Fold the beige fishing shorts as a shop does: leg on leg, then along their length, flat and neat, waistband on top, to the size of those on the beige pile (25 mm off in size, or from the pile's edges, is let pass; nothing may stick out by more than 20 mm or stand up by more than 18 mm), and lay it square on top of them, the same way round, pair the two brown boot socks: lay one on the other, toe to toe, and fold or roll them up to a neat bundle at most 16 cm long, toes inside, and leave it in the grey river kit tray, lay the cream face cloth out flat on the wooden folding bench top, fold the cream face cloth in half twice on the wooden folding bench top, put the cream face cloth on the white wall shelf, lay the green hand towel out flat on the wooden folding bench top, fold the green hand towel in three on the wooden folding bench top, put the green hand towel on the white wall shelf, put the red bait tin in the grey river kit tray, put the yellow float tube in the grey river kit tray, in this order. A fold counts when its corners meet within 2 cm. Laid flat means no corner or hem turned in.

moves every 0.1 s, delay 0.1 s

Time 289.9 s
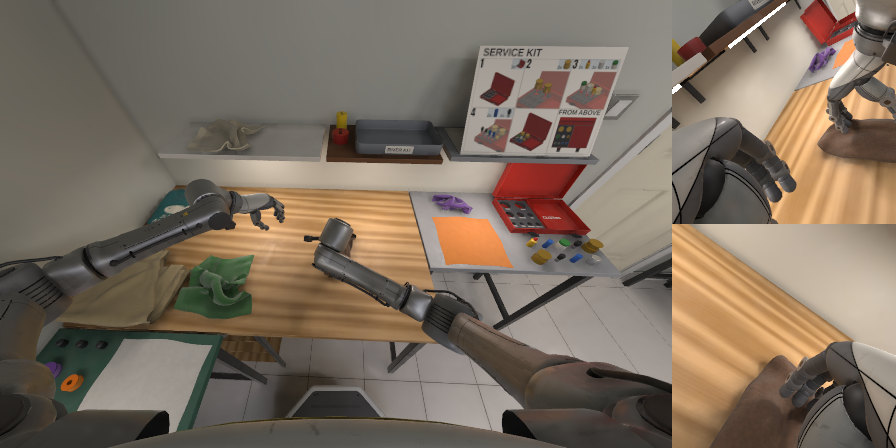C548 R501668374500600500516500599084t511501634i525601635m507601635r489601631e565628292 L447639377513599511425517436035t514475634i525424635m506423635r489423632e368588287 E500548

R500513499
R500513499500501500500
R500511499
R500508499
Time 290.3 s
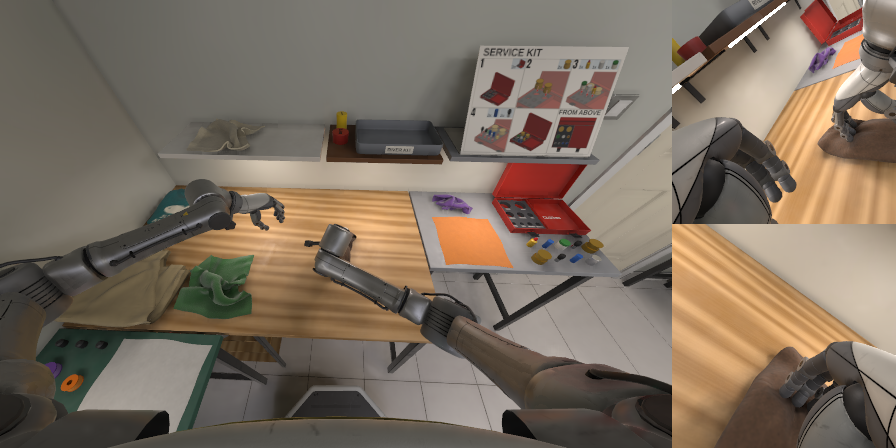C548 R501674374500600500516500599084t511501634i525601635m507601635r489601631e564629290 L447639377513599511425517436035t514475634i525424635m506423635r489423632e368588287 E500548

R501506499
hold
Ri500501501
R501502499500500501500
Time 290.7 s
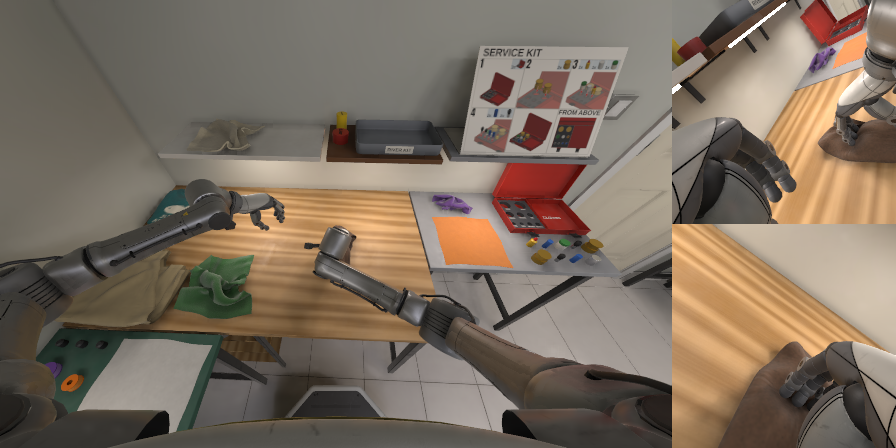C548 R501677374500600500516500599084t511501634i525601635m507601635r489602631e563630290 L447639378513599511425517436035t514475634i525424635m506423635r489423632e368588287 E500548

hold
Ri501500500
Rt500503500i501501499m500498500r500498500
Rt501506500i500498499m500495500r500495500
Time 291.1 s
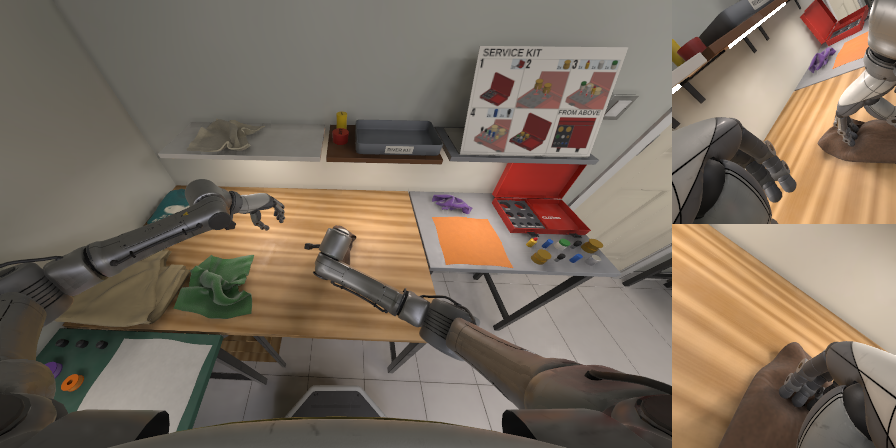C548 R500677374500600501516499599084t511501634i525601636m506601635r489602631e563630290 L447639378513599511425517436035t514475634i525424635m506423635r489423632e368588287 E500548

Ri500496499m500495500r500494500
Rt501506500i500494500m500495500r500494500
Rt501506500i500493500m500495500r500494500
Ri500493501m500495501r500494500
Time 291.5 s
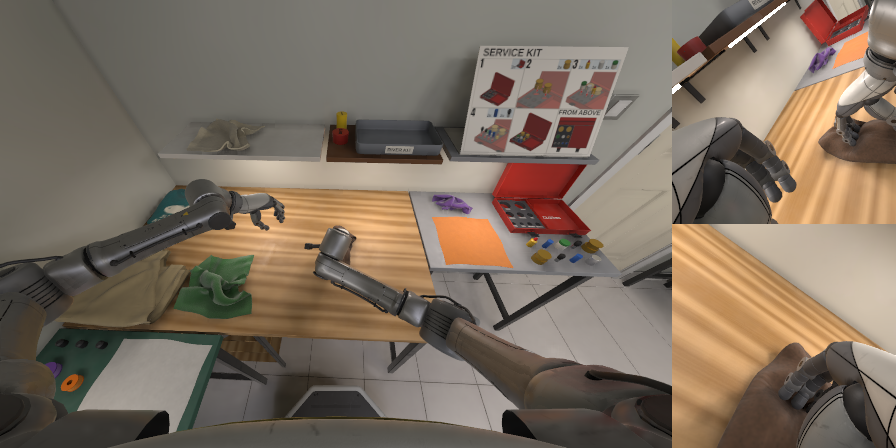C548 R501677374500600501516499599073t512508634i525597635m507597635r488595631e563630289 L447639378513599511425517436035t514475634i525424635m506423635r489423632e368588287 E500548

Rt501505500i500494500m500495500r500495500
Rt501505500i500494500m500495500r500495500
Ri500495500m500495500r500495500
Rt501504500i500494500m500495500r500495500
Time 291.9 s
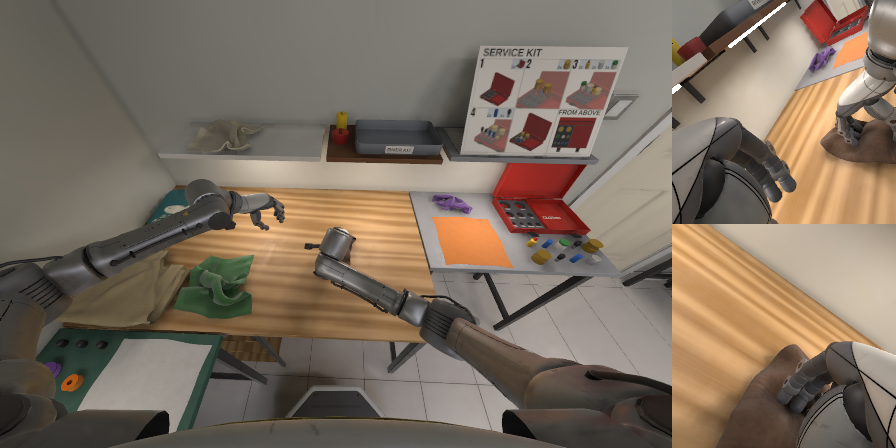C548 R501677374500600501516499599061t513514634i525591635m507592635r488589631e563630290 L447639378513599511425517436035t514475634i525424635m506423635r489423632e368588287 E500548

Rm500495500r500495500
Rt501504500i500495500m500495500r500495500
Ri500495500m500496500r500495500
Rt500503500i500495500m500496500r500495500
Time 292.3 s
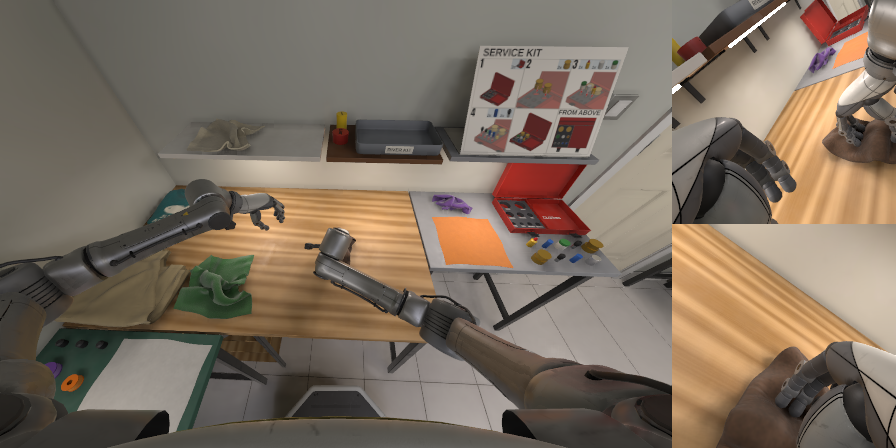C548 R501677374500600501516499599053t513518634i525586635m507587635r488583631e563630290 L447639378513599511425517436035t514475634i525424635m506423635r489423632e368588287 E500548

Rt500503500i500495500m500496500r500496500
Ri500495500m500496500r500496500
Rt500503500i500495500m500496500r500496500
Rt500503500i500495500m500496500r500496500
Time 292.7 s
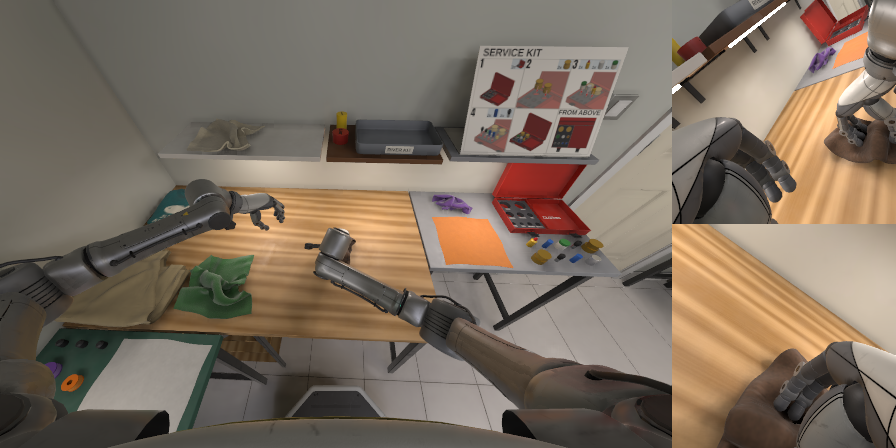C548 R501677374500600501516499599046t514520634i525582635m507583635r488578631e563630290 L447639378513599511425517436035t514475634i525424635m506423635r489423632e368588287 E500548

Rt500503500i500495500m500496500r500496500
Rt501503501i500495500m500496501r500496500
Rt501504501i500495500m500496501r500496500
Rt501504500i500495500m500496500r500496500
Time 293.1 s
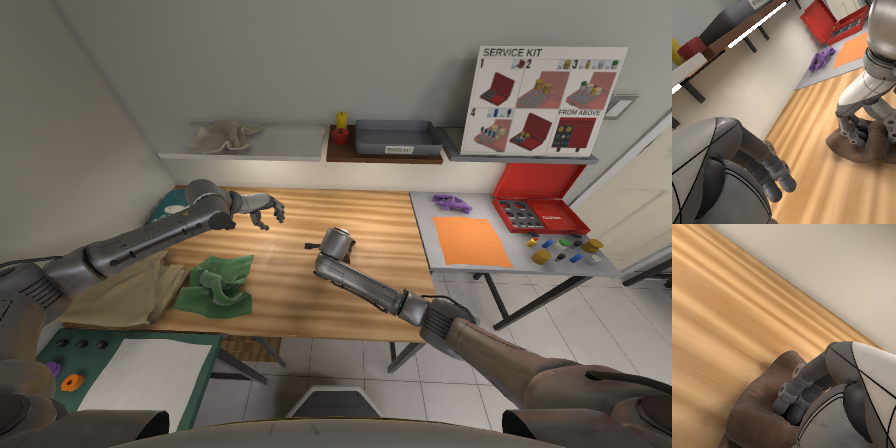C548 R501677374500600501516499599039t514523634i525578635m507578635r488574631e563630290 L447639378513599511425517436035t514475634i525424635m506423635r489423632e368588287 E500548

Rt501506500i500495500m500495500r500496500
Rt501506500i500494500m500495500r500496500
Ri500494500m500495500r500496500
Rt501506500i500494500m500495500r500496500
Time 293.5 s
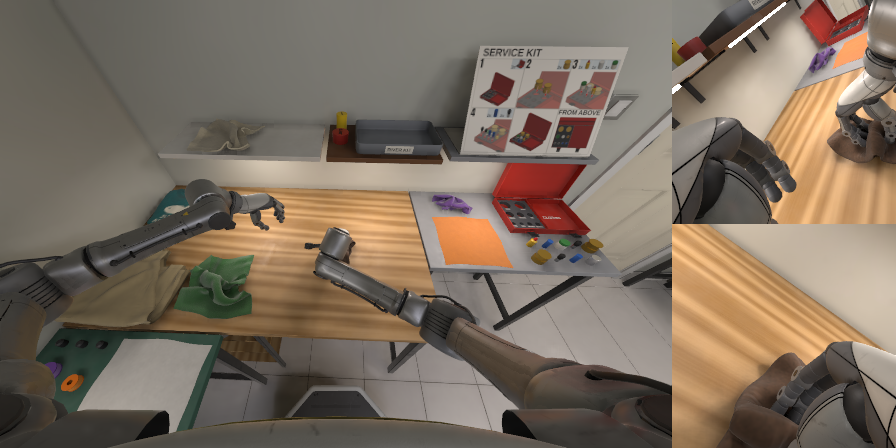C548 R501676375500600501516499599030t515528635i525573636m507574635r488569631e563630290 L447639378513599511425517436035t514475634i525424635m506423635r489423632e368588287 E500548

Rt501506500i500493500m500495500r500496500
Rt501507499i499493499m500495500r500496500
Rt501507499i499492499m500495500r500496500
Rt501507499i499492499m499495500r500496500
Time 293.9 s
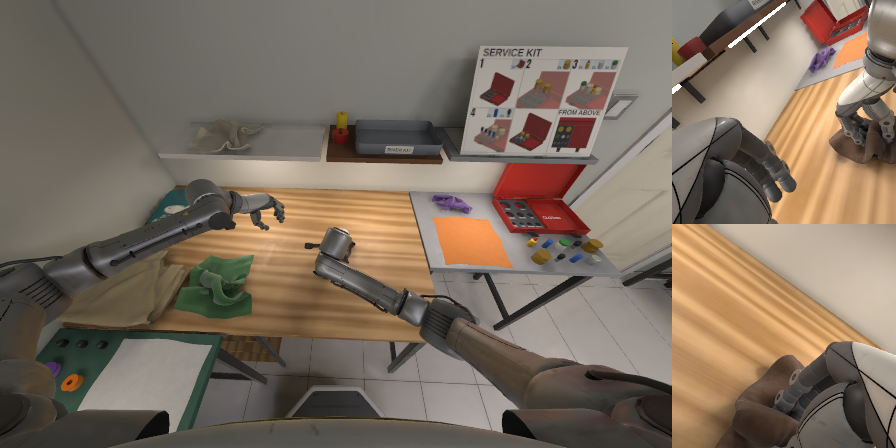C548 R500676375500600501516499599021t515532635i525568636m507569635r488564631e563630290 L447639378513599511425517436035t514475634i525424635m506423635r489423632e368588287 E500548

Rm499494500r500496500
Rt500501499i500498499m500494499r500495500
Rm500494499r500495500
Rm500494499r500495500
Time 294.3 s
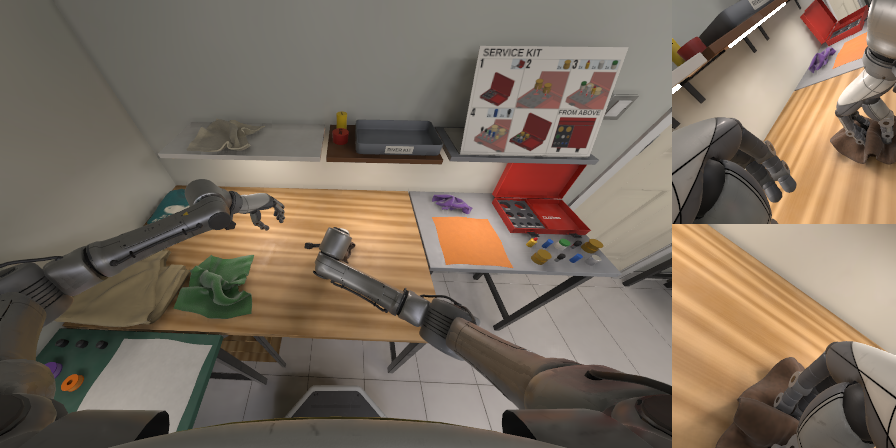C548 R500676375500600501516499599017t515532635i525566636m507564636r488559631e563630290 L447639378513599511425517436035t514475634i525424635m506423635r489423632e368588287 E500548

Rm500494500r500495500
Rm500499500r500499500
Rt502519495i498490497m500495497r500502500
Rt504535487i497481493m499491495
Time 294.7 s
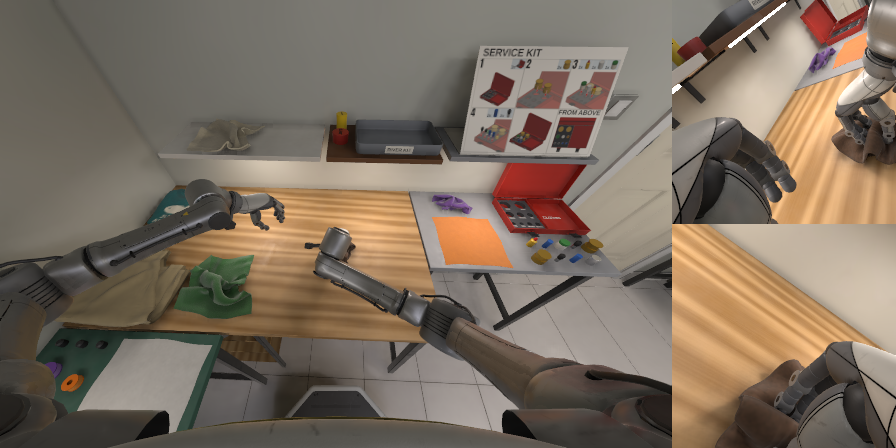C548 R501676375500600501516499599017t515531634i525565635m507562636r488556632e563630290 L447639378513599511425517436035t514475634i525424635m506423635r489423632e368588287 E500548

Rt506544478i496476489m499487493
Rt505541479m499487494r500499500
Rt505540479i494479490m499486494
Rt505541478i490483492m499485493r500496499
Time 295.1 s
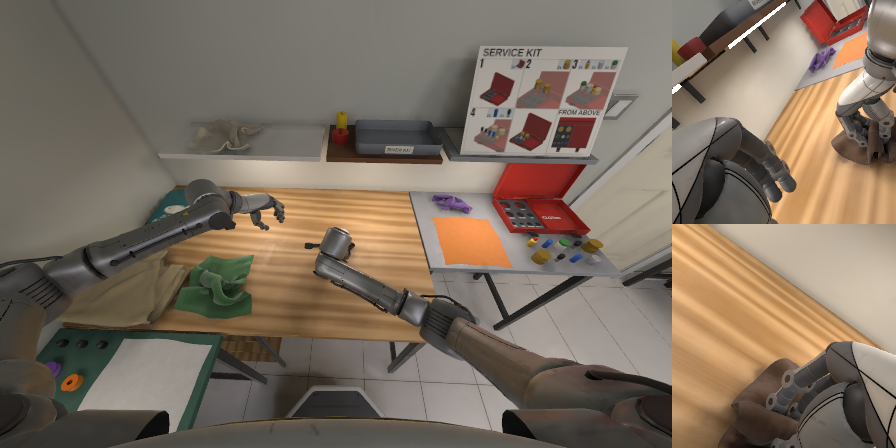C548 R501676374500600501516499599006t516537634i531557633m507561635r488559632e563630290 L447639378513599511425517436035t514475634i525424635m506423635r489423632e368588287 E500548

Rt506542478m499484493r500495499
Rt506542478i491482492
Rt506543478
Rt506543477i493479490r501496499
Rt506542478i499476489m499484493
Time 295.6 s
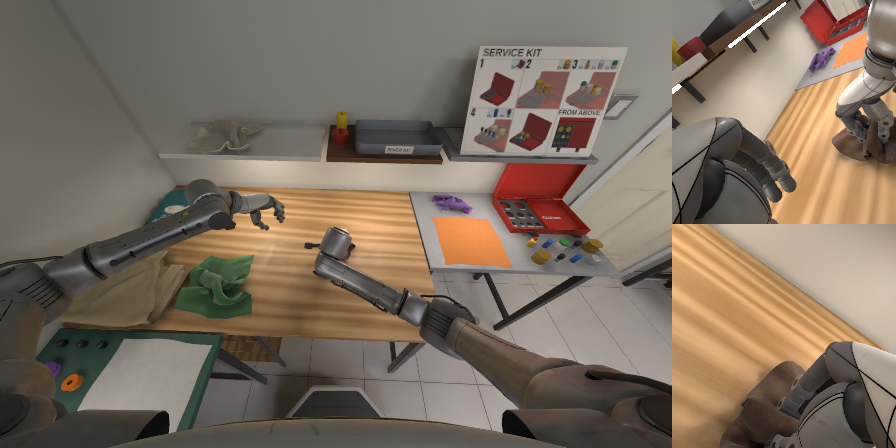C548 R500676374500600501516499599006t517539634i520561635m506560635r488556632e563630290 L447639378513599511425517436035t514475634i525424635m506423635r489423632e368588287 E500548

Rt506542478
Rt506542477i498476488
Rt506543477i496476488m502484492r500497499
Rt506543477
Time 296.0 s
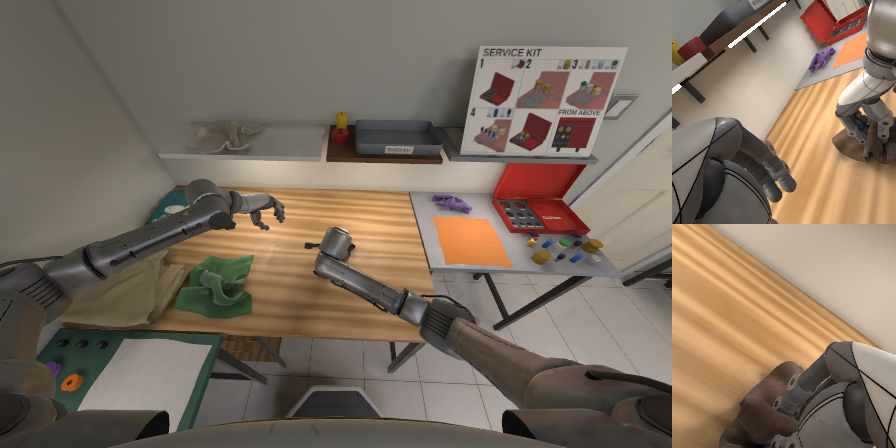C548 R500676375500600501516499599005t517538634i524559635m503559636r489555632e563630290 L447639378513599511425517436035t514475634i525424635m506423635r489423632e368588287 E500548

Rt506543477
Rt506543477
Rt506543477
Rt506543477
Rt506543477
Rt506543477
Rt506543477
Rt506543477
Rt506543477
Rt506543477
Rt506543477
Rt506543477
Rt506543477
Rt506543477
Rt506543477
Rt506543477
Rt506543477
Rt506543477
Rt506543477
Rt506543477
Rt506543477
Rt506543477
Rt506543477
Rt506543477
R502502498t506543477
R502500498t506543477
R501498498500501500500t506543477
R501494499501501500500t506543477
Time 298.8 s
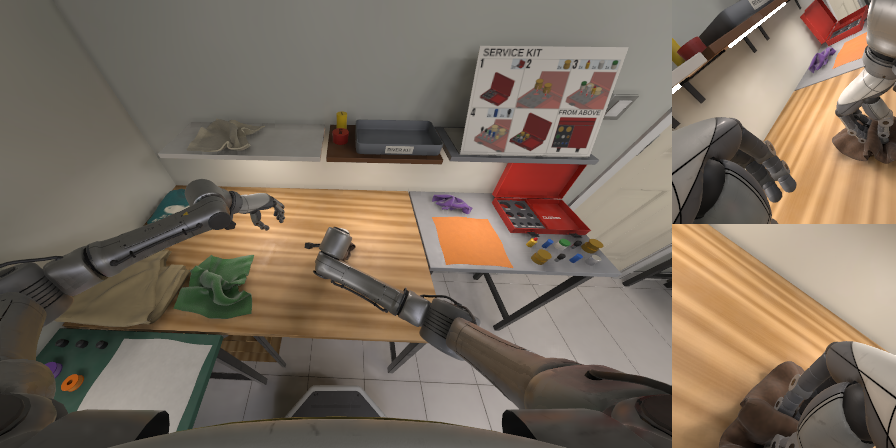C548 R501676374500600501516499599005t517538634i524560635m504559636r489555632e564630290 L447639378513599511425517436035t514475634i525424635m506423635r489423632e368588287 E500548

R501490499501500500500t506543477e502497504
R502487499501500500500t506543477e503496505
R501485499502500499500t506543477e502497504
R501483499t506543477
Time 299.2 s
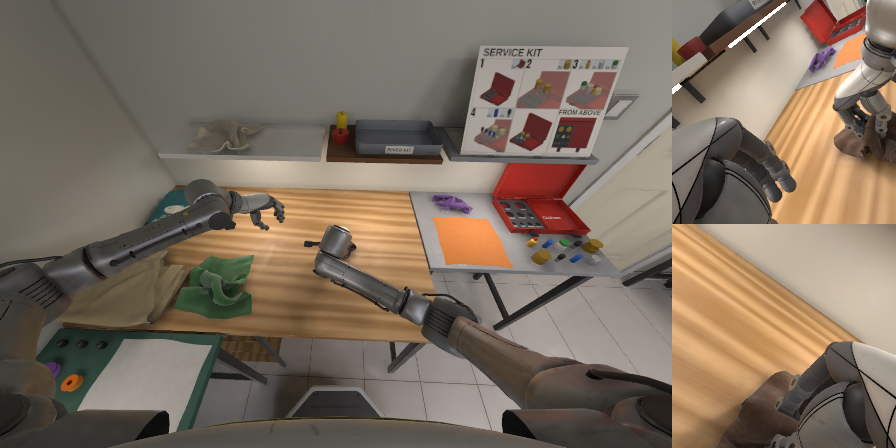C548 R501671374500600503517497599005t517538634i524560635m504560636r489555632e565629290 L447639377513599511425517436035t514475634i525424635m506423635r489423632e368588287 E500548

R501482499502500500500t506543477
R502482499502500500500t506543477
R502482499503500499500t506543477
R502479499505499499500t506543477
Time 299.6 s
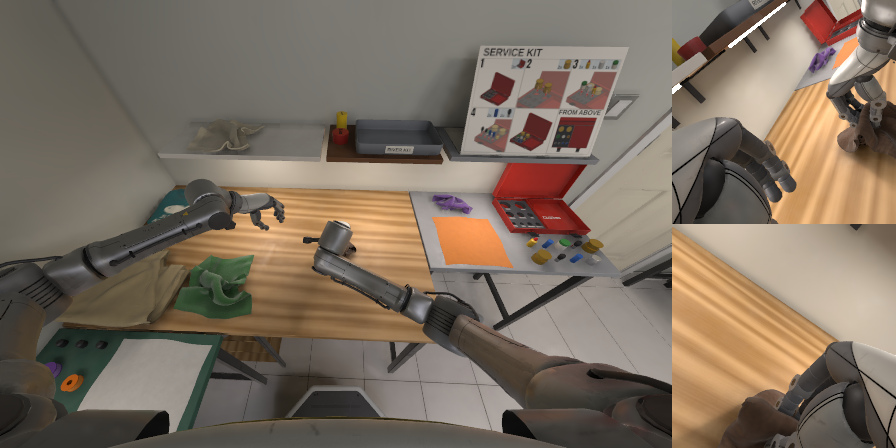C548 R501664374501600506516494598005t517539634i524560635m504560636r489555632e566629291 L447639377513599511425517436035t514475634i525424635m506423635r489423632e368588287 E500548

R503478499506499499500t506543477
R504477499507499499500t506543477
R505475499508499499500t506543477i497475488e509496504
R506473499508499499500t506543477r500497499
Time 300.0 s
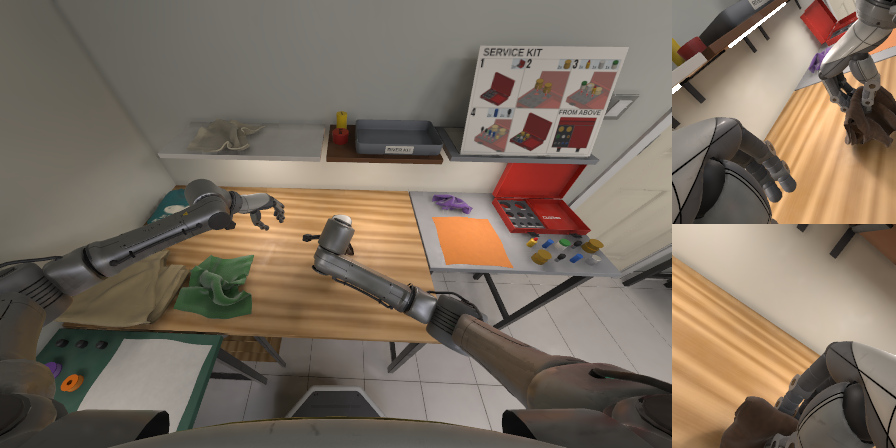C548 R502655375502599515515485598005t517539634i524560635m504560636r489555632e567629291 L447639377513599511425517436035t514475634i525424635m506423635r489423632e368588287 E500548

R506473500507499499500t506543477
R505477500506499499500t506543477m501483492
R505483500504499499500t506543477
Rt506543477i496474487m502482491r500496499
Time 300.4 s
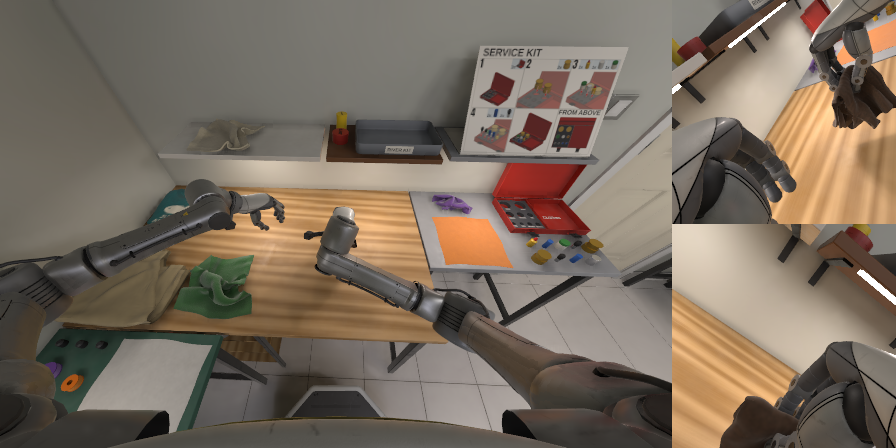C548 R504645375503597525513475596005t517539634i524560636m503560637r488555632e571627292 L447639377513599511425517436035t514475634i525424635m506423635r489423632e368588287 E500548

R502497499t506543477
Rt506543476
Rt506543476
Rt506543476
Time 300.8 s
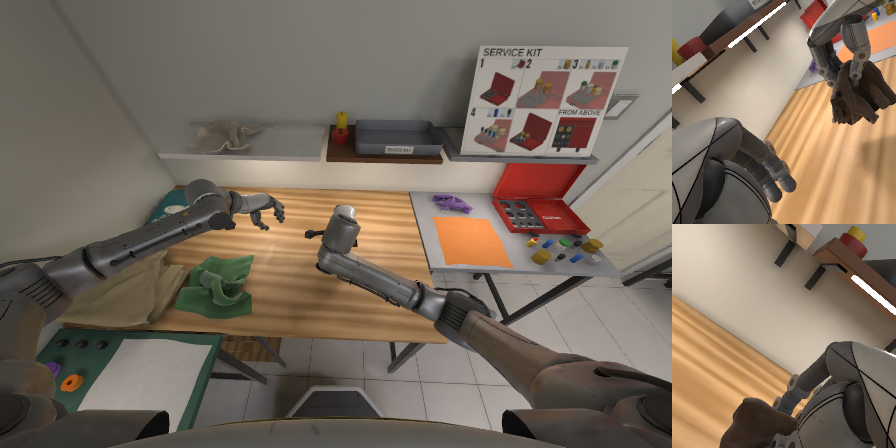C548 R505644375503597525512475596005t517539634i525560635m501559637r488554632e572627293 L447639377513599511425517436035t514475634i525424635m506423635r489423632e368588287 E500548

Rt506543476
R502499499t506543476
Rt506543476
Rt506543476
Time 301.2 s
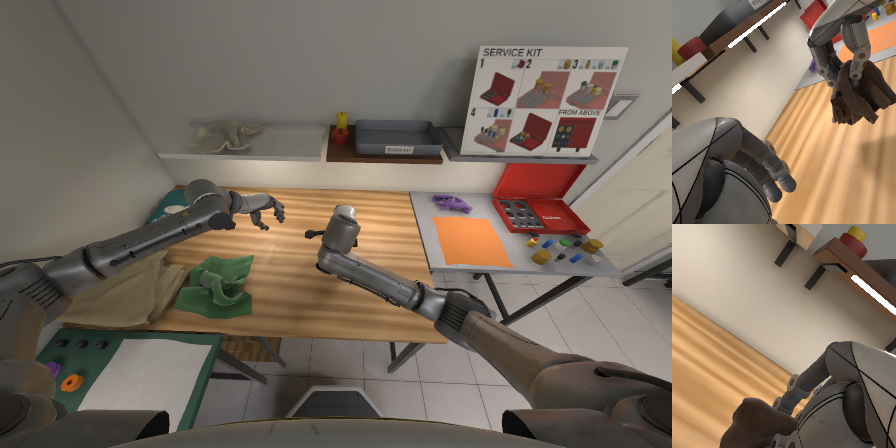C548 R505644375503597525512475596005t517539634i525560635m501559637r488554632e572627293 L447639377513599511425517436035t514475634i525424635m506423635r489423632e368588287 E500548

Rt506543476
Rt506543476
Rt506543476
Rt506543476
Rt506543476
Rt506543476
Rt506543476
Rt506543476
R502499500502500500500t506543476
R503498501504500500500t506543476
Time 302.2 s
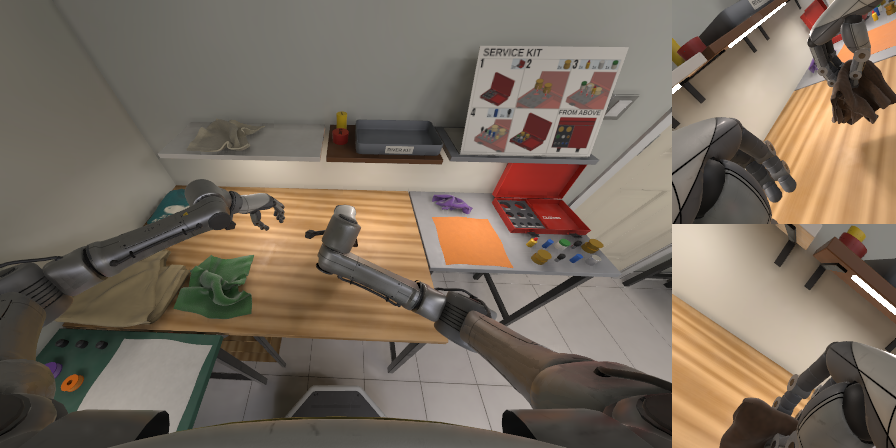C548 R505644375503597526512474596005t517539634i525560635m501559637r488554632e572627292 L447639377513599511425517436035t514475634i525424635m506423635r489423632e368588287 E500548

R504496503507500500500t506543476
R504495505511499499500t506543476
R505495506513499499500t506543476e511498500
R506495506513499499500t506543476
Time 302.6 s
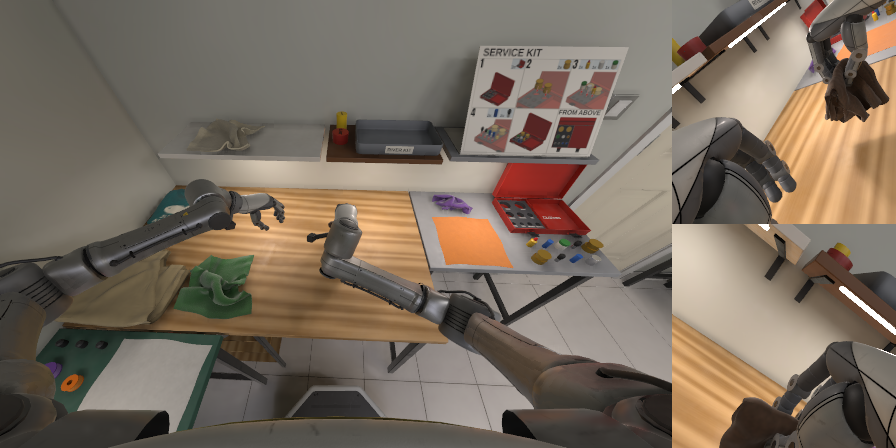C548 R506642378504593537511463592004t517539634i526560635m501559637r488554632e574627291 L447639377513599511425517436035t514475634i525424635m506423635r489423632e368588287 E500548

R506494506513499499500t506543476
R506495506513499498500t506543476
R505494507513498499500t506543476
R505495507513498499500t506543477
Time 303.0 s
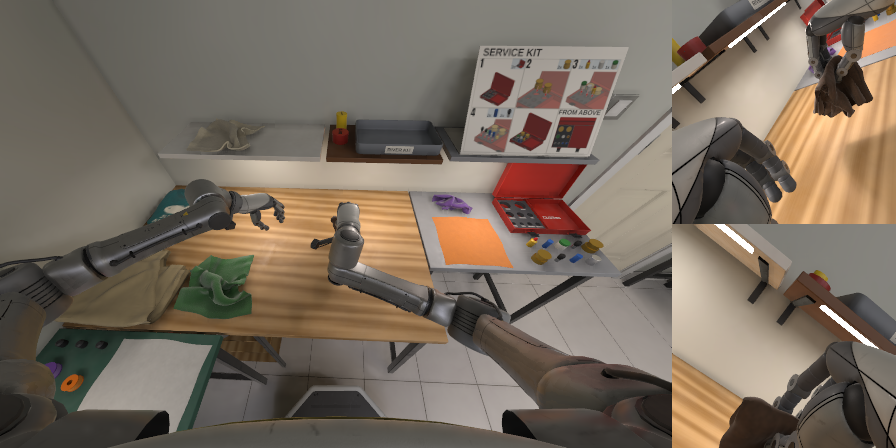C548 R508640382506584554509446584004t517539634i526560636m501559637r488554633e579627291 L447639377513599511425517436035t514475634i525424635m506423635r489423632e368588287 E500548

R506495506513499499500t506543477
R506495506514499499500t506543477
R505496506513499499500t506542477
R504497505510499499500t506542477e506496503
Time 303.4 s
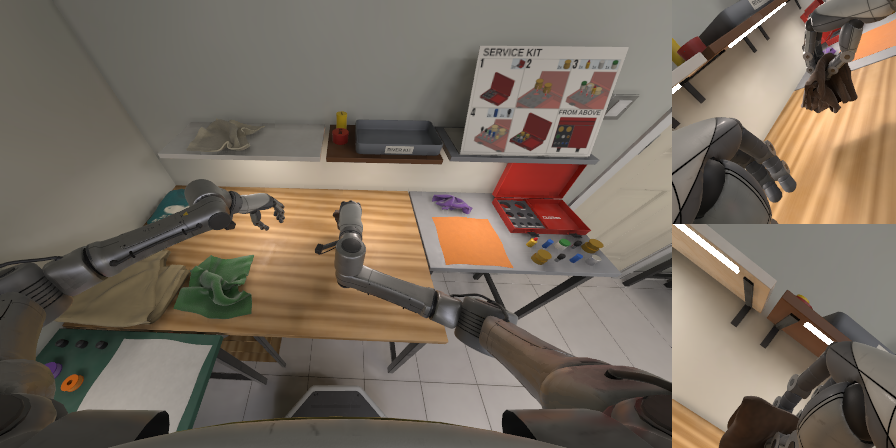C548 R510637385506572569506431572004t517540634i526561636m501560637r488554633e582627289 L447639377513599511425517436035t514475634i525424635m506423635r489423632e368588287 E500548

R503498503506499500500t506542477
Rt506542477
R501499499501500500500t506542477
Rt506542477
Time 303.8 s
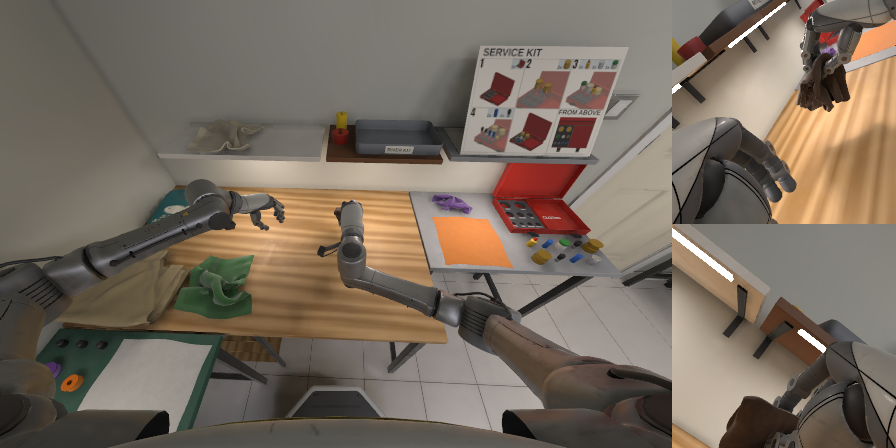C548 R511637387506567574505426567004t517540634i526561636m501560637r488554633e584626290 L447639377513599511425517436035t514475634i525424635m506423635r489423632e368588287 E500548

Rt506542477
Rt506542477
Rt506542477
Rt506542477
Rt506542477
Rt506542477
Rt506542477
Rt506542477
Rt506542477
Rt506542477
Rt506542477
R503495499t506542477
R508487499t506542477
R513478498501500500500t506542477
R518468498t506542477e518491504
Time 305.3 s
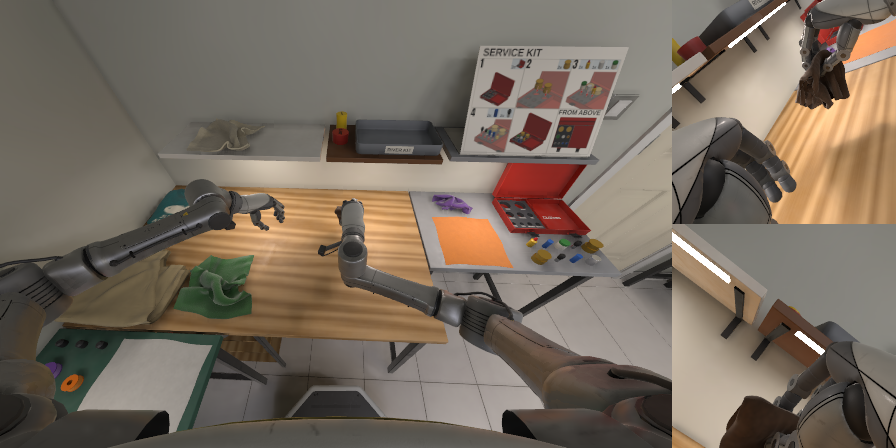C548 R512635387506567574505426567004t517540634i526561636m501560637r488554633e585626290 L447639377513599511425517436035t514475634i525424635m506423635r489423632e368588287 E500548

R522461498501499500500t506542477e522487506
R523458498501499500500t506542477e522486506
R523458498502499500500t506542477e521486506
R522458499t506542477e520485506
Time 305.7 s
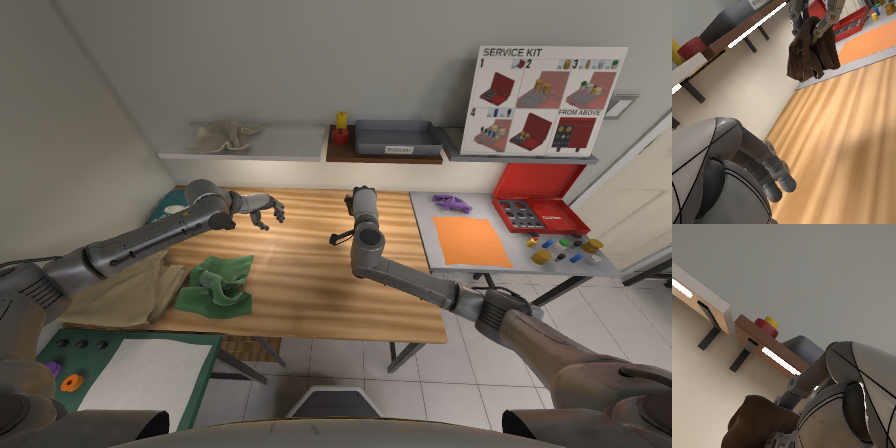C548 R520620387505566575504425566004t517540634i526561636m501560637r488554633e593621291 L447639377513599511425517436035t514475634i525424635m506423635r489423632e368588287 E500548

R522458499t506542477e519483507
R522458499502499500500t506542477e519482507
R523459499t506542477e519482507
R524458500t506542477e519480508
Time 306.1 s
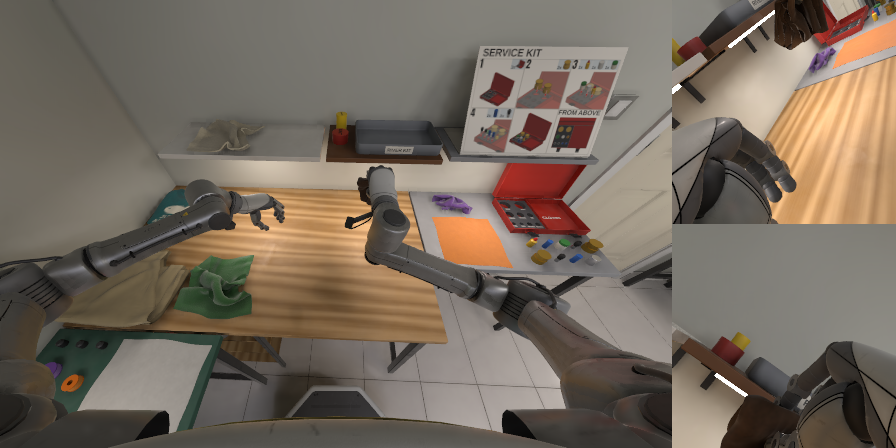C548 R530600386503565576503424565004t517540634i526561636m501560637r488554633e604612295 L447639377513599511425517436035t514475634i525424635m506423635r489423632e368588287 E500548

R523455501t506542477e518477509
R524452503t506542477e518473511
R525450506501500500500t506542477e519470511
R525450508t506542477
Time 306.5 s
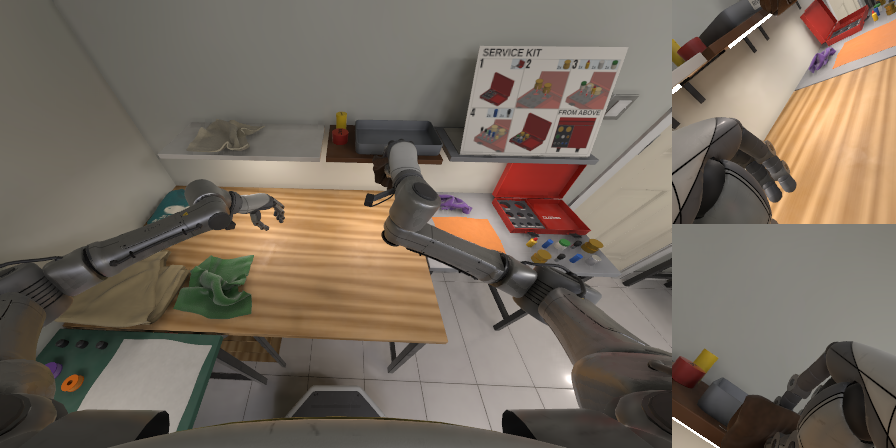C548 R539584387503565576503424564004t517540634i526561636m501560637r488554633e610604298 L447639377513599511425517436035t514475634i525424635m506423635r489423632e368588287 E500548

R524453510501499500500t506542477
R523460512t506542477
R521468514t506542477
R517479516t506542477e509481505
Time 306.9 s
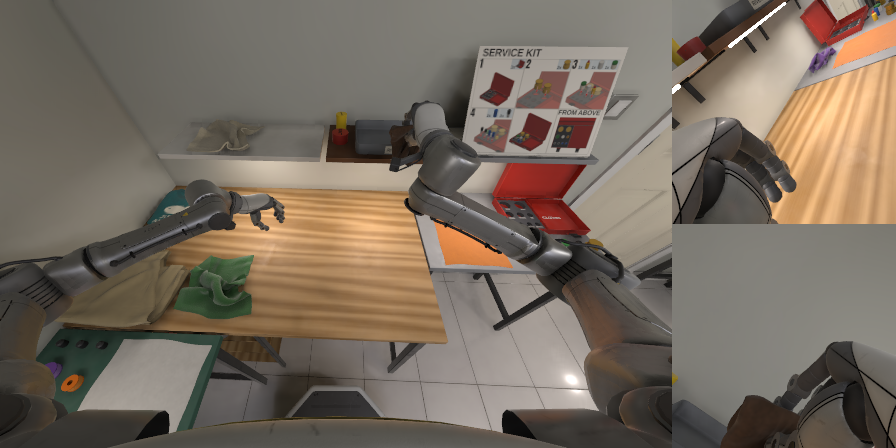C548 R549565392502564577502423564004t517540634i526561636m501560637r488554633e617592301 L447639377513599511425517436035t514475634i525424635m506423635r489423632e368588287 E500548

R515489520t506542477e506486504
R513495528t506542477
R513496535t506542477
R512497540t506542477
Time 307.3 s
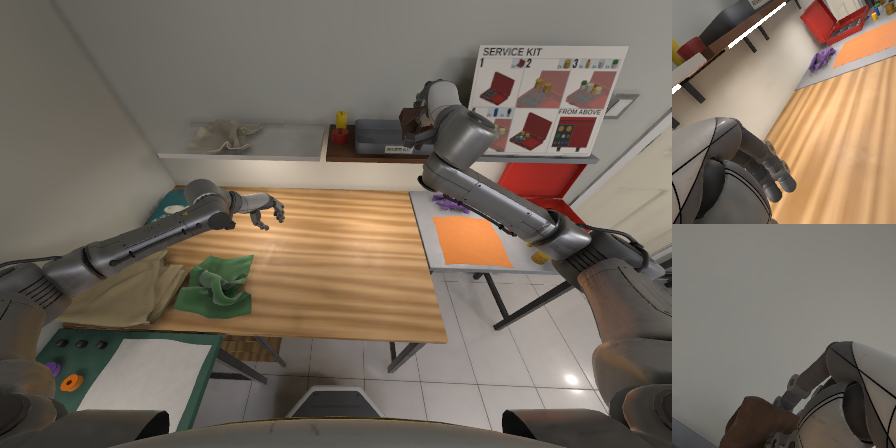C548 R555559402502564577502423564004t517540634i526561636m501560637r488554633e620585303 L447639377513599511425517436035t514475634i525424635m506423635r489423632e367588287 E500548

R512498543t506542477
R510498544t506542477e487491515
R509498542t506542477e486490516
R509498537t506542477e485492515
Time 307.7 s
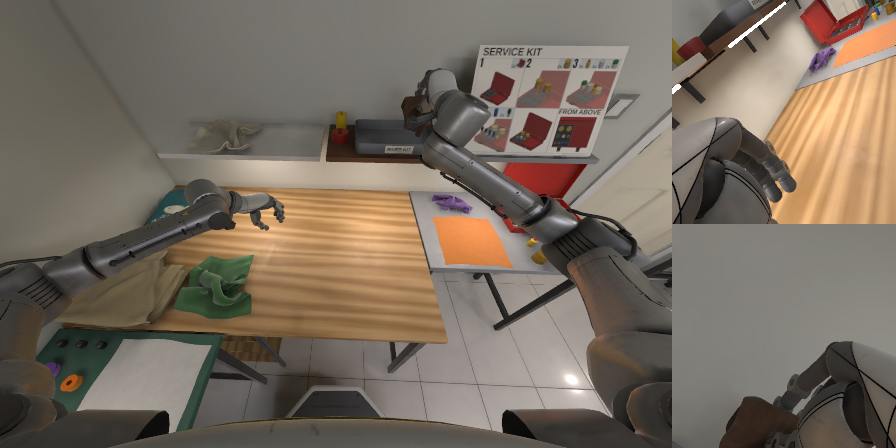C548 R560558420502565576502424564004t517540634i526561636m501560637r488554633e616582308 L447639377513599511425517436035t514475634i525424635m506423635r489423632e367588286 E500548

R507500532t506542477e483496514
R505503527t506542477
R505507523t506542477
R504511520t506542477
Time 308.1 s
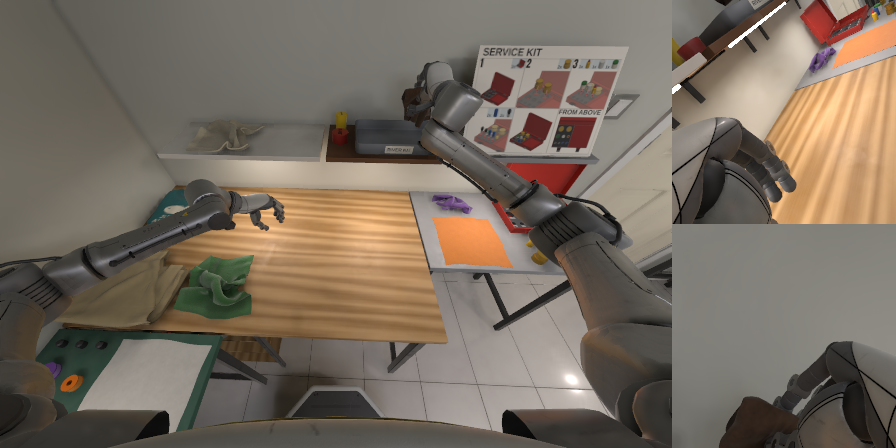C548 R563559435502564576502424564004t517540634i526561636m501560637r488554633e610579314 L447639377513599511425517436035t514475634i525424635m506423635r489423632e367588286 E500548

R504516518501501500500t506542477
R503521516t506542477
R502520513t506542477
R501516508t506542477
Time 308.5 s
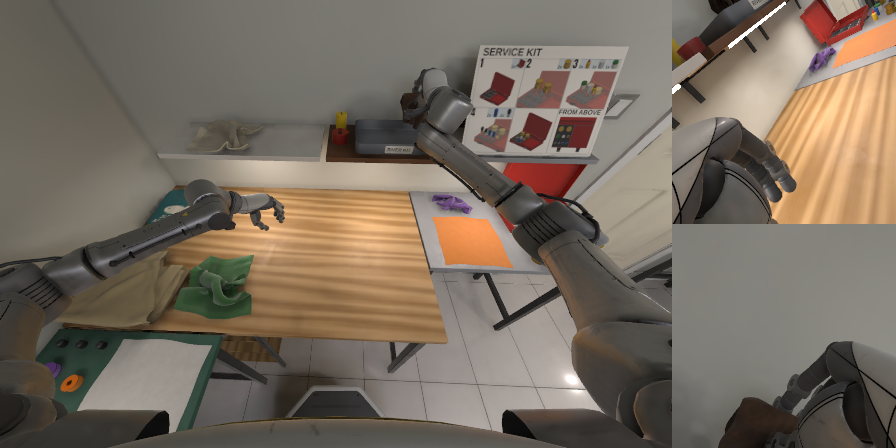C548 R565565444503564577503423564004t517540634i526561636m501560637r488554633e604582316 L447639377513599511425517436035t514475634i525424635m506423635r489423632e367588286 E500548

R501511504500501500500t506542477
Rt506542477
R501500499t506542477
Rt506542477
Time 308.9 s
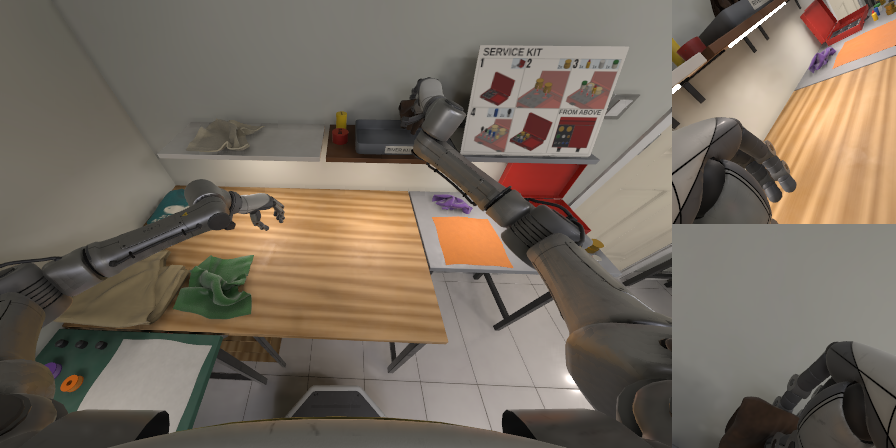C548 R565571447504564576503424564004t517540634i526561636m501560637r488554633e601584317 L447639377513599511425517436035t514475634i525424635m506423635r489423632e367588286 E500548

Rt506542477
Rt506542477
Rt506542477
R500498498t506542477
R500497498t506542477
Rt506542477
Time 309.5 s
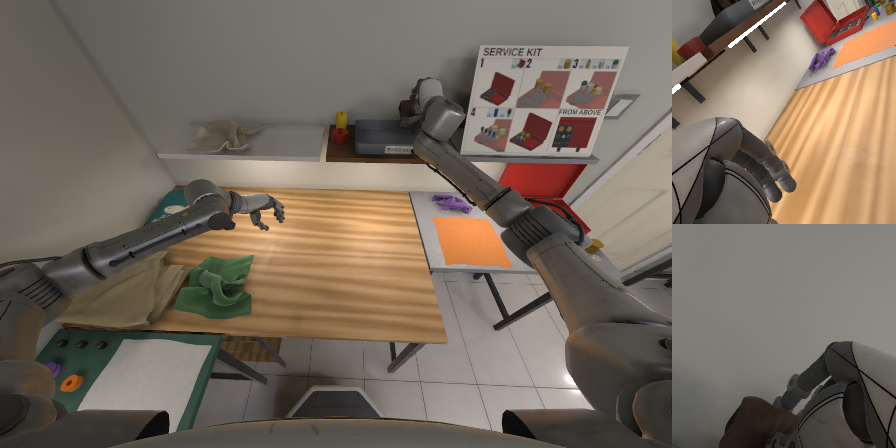C548 R565571447504564576503423564004t517540634i526561636m501560637r488554633e601584317 L447639377513599511425517436035t514475634i525424635m506423635r489423632e367588286 E500548

Rt506542477
Rt506542477
Rt506542477
Rt506542477
Rt506542477
R501501498t506542477
R501505498t506542477
R500508498t506542477
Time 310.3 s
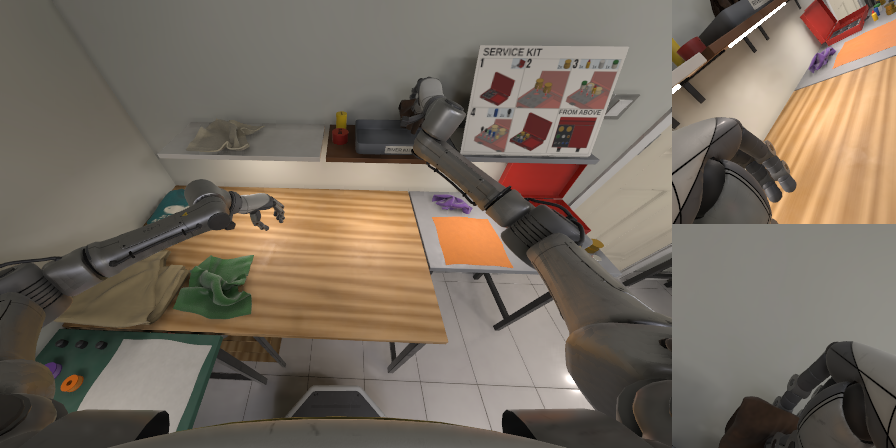C548 R565571447504564576503423564004t517540634i526561636m501560637r488554633e601584317 L447639377513599511425517436035t514475634i525424635m506423635r489423632e368588286 E500548

R500511497t506542477
R500512496t506542477
R501511496t506542477
R501509495t506542477e500504498
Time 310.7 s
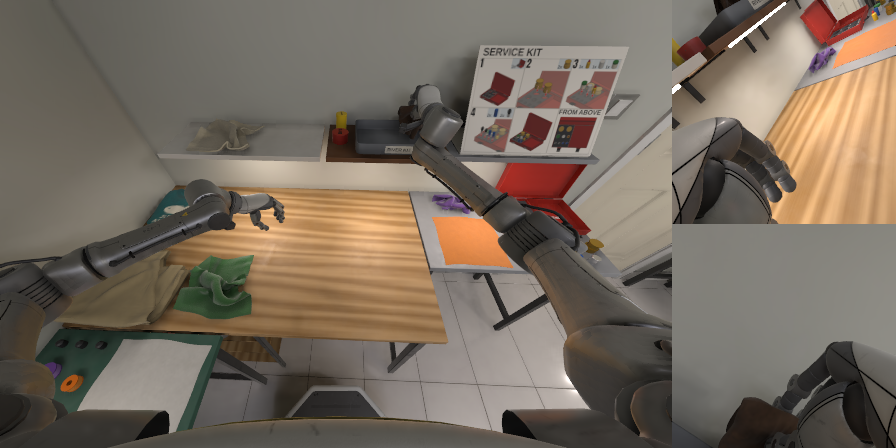C548 R565575446504564576504424564004t517540634i526561636m501560637r488554633e601588315 L447639377513599511425517436035t514475634i525424635m506423635r489423632e368588286 E500548

R500509494t506542477e501503498
R500509492t506542477e501505497
R499508490499499500500t506542477e501507496
R500507488t506542477e503506495
